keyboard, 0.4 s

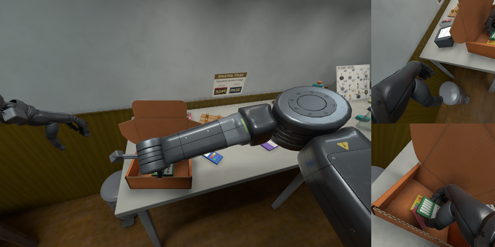R -88 413 300, 0 100 2, -1 -2 100, 48, tips 14 12 125, 21 75 125, 4 75 126, -13 75 121, -27 71 109. L -404 305 338, 0 100 0, -41 0 -91, 64, tips 15 -7 124, 21 -86 126, 4 -86 125, -13 -87 122, -26 -82 111. Base. Camera 448, 0 57 82, 100 0 0

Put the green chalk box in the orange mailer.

R> r1 z3 thumb 0 -15 1 index 0 9 1 middle 0 6 1 ring 0 4 0 little 0 2 0
